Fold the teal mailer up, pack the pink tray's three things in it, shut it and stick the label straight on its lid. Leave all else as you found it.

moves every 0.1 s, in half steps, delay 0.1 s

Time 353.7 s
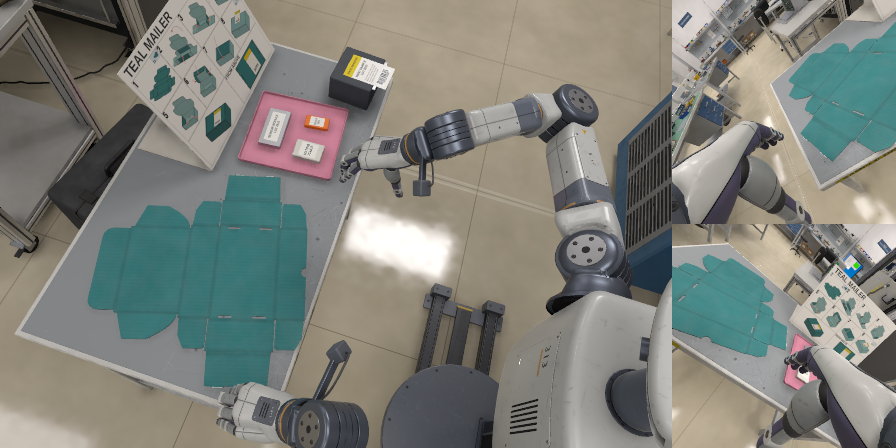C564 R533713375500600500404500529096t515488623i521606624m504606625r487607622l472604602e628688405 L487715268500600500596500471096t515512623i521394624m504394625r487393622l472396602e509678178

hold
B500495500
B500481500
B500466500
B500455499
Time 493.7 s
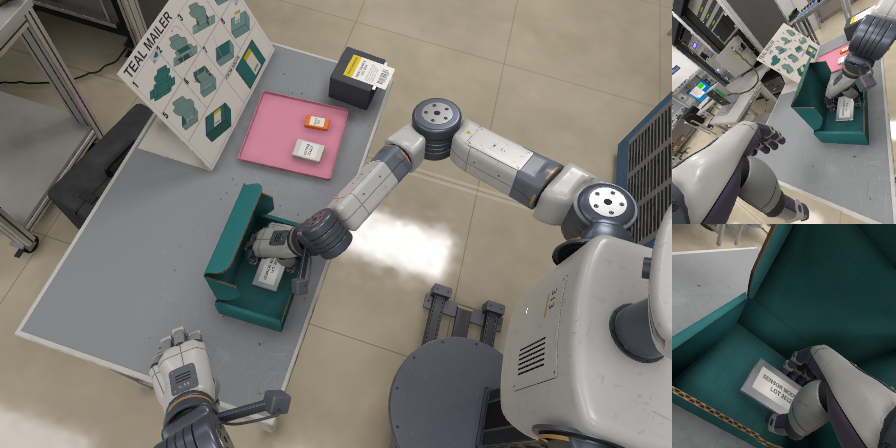C564 R484747343499600500404499527054t515513624i521582626m504582625r488582621l472578609e564697399 L464696279495599510541511409086t515504624i521402625m504403625r488402621l472402606e519688194

Rt500493500i500506500m500507500l500510500
Rt500492500i500502500m500507500
hold
hold
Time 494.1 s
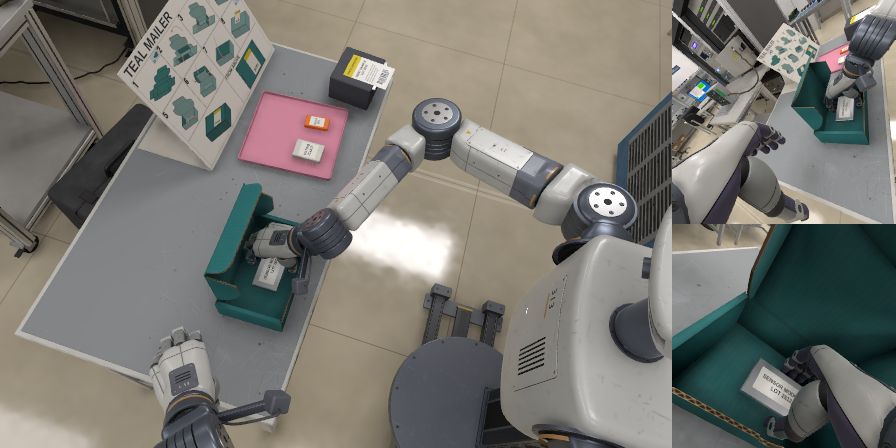C564 R484747343499600500404499527067t515506624i521587626m504588625r488587621l472589609e564697399 L464696279495599510541511409086t515504624i521402625m504403625r488402621l472402606e519688194

hold
Rt500504500m500499500r499500500
Rt501511500i500496500m500497500
R500496500t501518499i500493500m500495500
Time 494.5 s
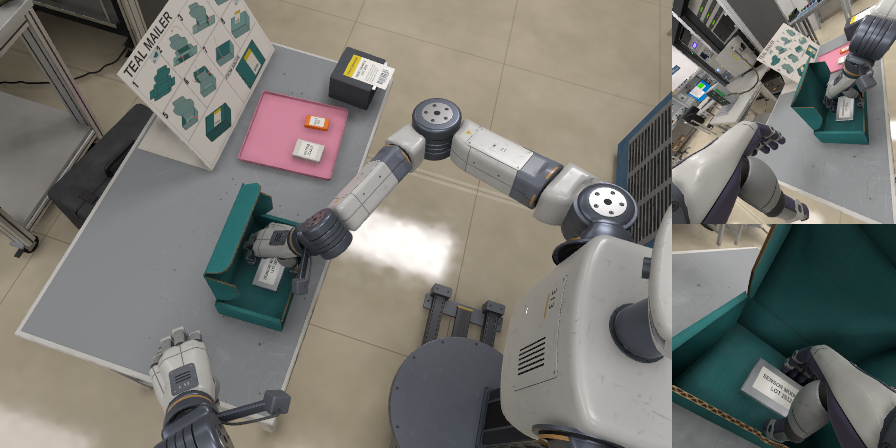C564 R484747343499600500404499527066t515507624i521587626m504589625r487587621l472589609e564697399 L464696279495599510541511409086t515504624i521402625m504403625r488402621l472402606e519688194

R500476500t501519499i500492500m500494500
R502450499t500511499i500493500m500494500r500496500l500499500
R504426498t500499500i500497500m500497500r500490500l500490500 L500500500
R510418498t500495500i500499500m500498500
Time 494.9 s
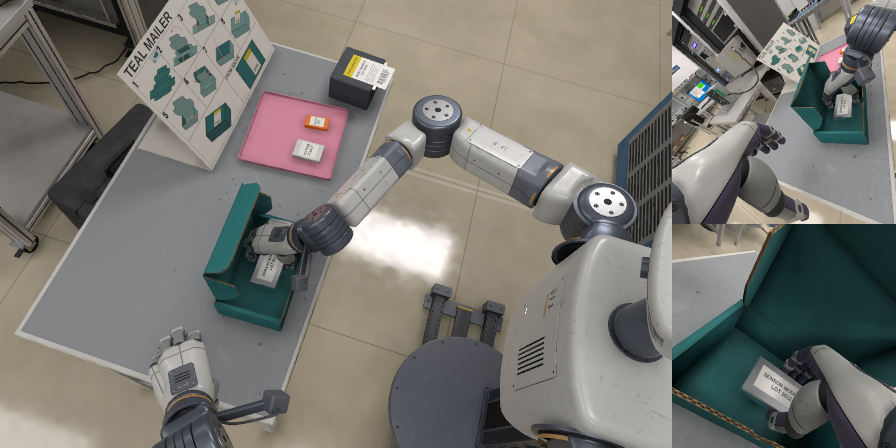C564 R484739343500600500404500527053t515516624i521583626m504584625r487584621l472586609e564693400 L464696279496599510541511409086t515504624i521402625m504403625r488402621l472402606e519688194

R525434498r501500500e505464513
R544456501t499499500r501500500
R569472503t499495500i500504500m500504500r500508500l500510500
R581476511
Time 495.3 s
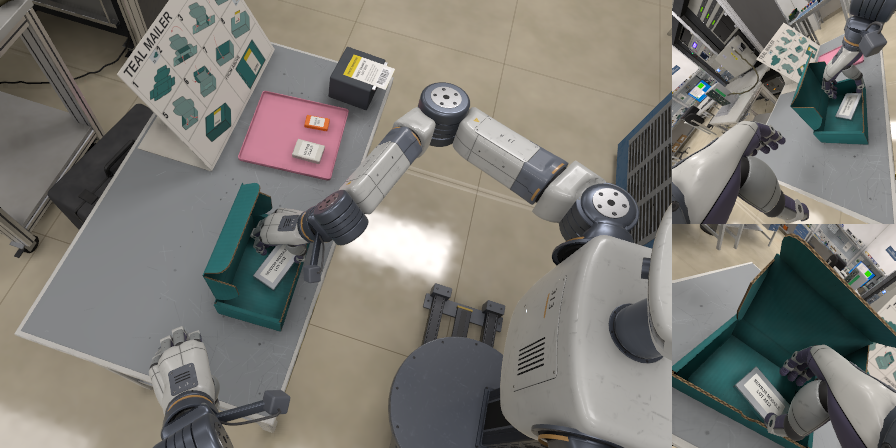C564 R493729343499600500404499527057t515511624i521583626m504583625r488582622l472582609e567688404 L464696279496599510541511409086t515504624i521402625m504403625r488402621l472402606e519688194

R571482535l501507500
R557490563t500498500l501502500
R545496592e585490562
R541498607
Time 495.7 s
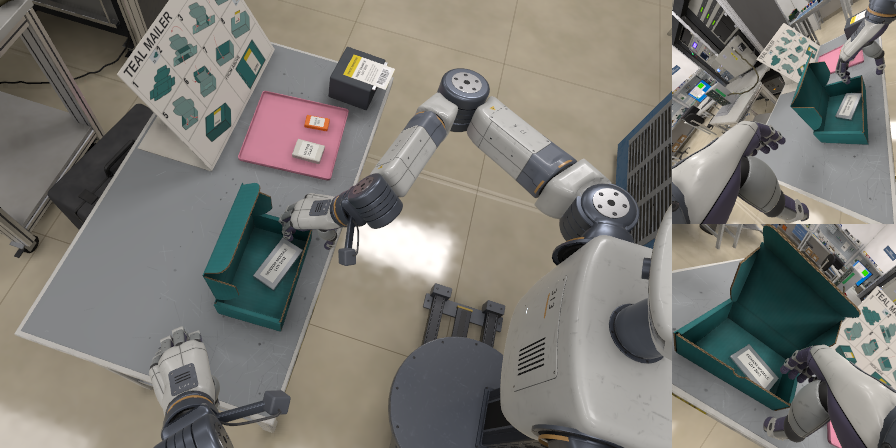C564 R505726354499600500404499527064t515507624i521586626m504586625r487587621l473589609e579687414 L464696279496599510541511409086t515504624i521402625m504403625r488402621l472402606e519688194

R536498611499494498500
R529500605500484500500
R517504586500474500500
R504506566500466500500
